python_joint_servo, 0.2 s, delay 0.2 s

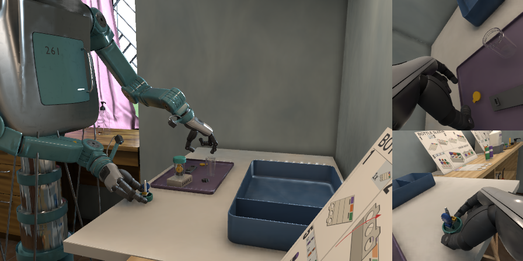R joints 1 -2 -56 72 -71 -73 168, 380 -30 12, 77 29 -57, 36 -93 2, 25, tips 17 18 125, 15 72 126, 7 43 67. L joints 18 37 -40 101 -2 -82 57, 441 320 60, -10 25 -96, -94 -35 1, 36, tips 16 -13 112, 15 -86 122, 6 -43 74. Torso joints 400. Base. Camera 754 -732 326, -30 94 -17, 95 30 0
right.servo_j([0.021, -0.031, -0.979, 1.261, -1.232, -1.267, 2.934])
right.gripper.move(0.025)
right.move_thumb(0.017, 0.018, 0.125)
right.move_index(0.015, 0.072, 0.126)
right.move_middle(0.007, 0.043, 0.067)
left.servo_j([0.318, 0.638, -0.690, 1.765, -0.030, -1.429, 0.990])
left.gripper.move(0.036)
left.move_thumb(0.016, -0.013, 0.112)
left.move_index(0.015, -0.086, 0.122)
left.move_middle(0.006, -0.043, 0.074)
torso.move(0.400)
base.move(0.000, 0.000, 0.000)

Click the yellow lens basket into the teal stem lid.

right.servo_j([0.022, 0.138, -1.023, 1.418, -1.165, -1.086, 2.835])
right.gripper.move(0.033)
right.move_thumb(0.015, 0.014, 0.125)
right.move_index(0.015, 0.080, 0.126)
right.move_middle(0.007, 0.043, 0.073)
left.servo_j([0.377, 0.559, -0.754, 1.663, -0.130, -1.549, 0.968])
left.gripper.move(0.020)
left.move_thumb(0.017, -0.022, 0.106)
left.move_index(0.017, -0.072, 0.108)
left.move_middle(0.006, -0.044, 0.074)
